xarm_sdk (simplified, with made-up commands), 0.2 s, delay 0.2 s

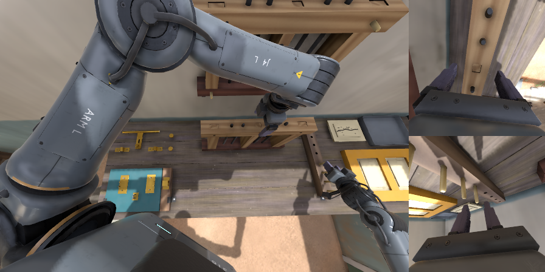R 579 -467 126, 70 0 -71, 0 100 0, 33. L 519 -54 319, 0 0 -100, -86 -51 0, 87. Base. Camera 207 26 812, 30 16 -94, 48 -88 0
right.set_servo_cartesian([578.8, -466.5, 126.4, 179.9, 44.8, 179.9])
right.set_gripper_position(301)
left.set_servo_cartesian([518.8, -54.2, 318.7, -179.8, 0.1, -59.2])
left.set_gripper_position(791)
base.move(0.0, 0.0, 0.0)

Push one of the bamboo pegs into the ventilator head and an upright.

right.set_servo_cartesian([608.4, -464.7, 96.2, 179.8, 44.8, 179.6])
right.set_gripper_position(3)
left.set_servo_cartesian([519.2, -54.6, 274.5, -179.8, 0.1, -59.7])
base.move(0.1, 0.0, 0.0)
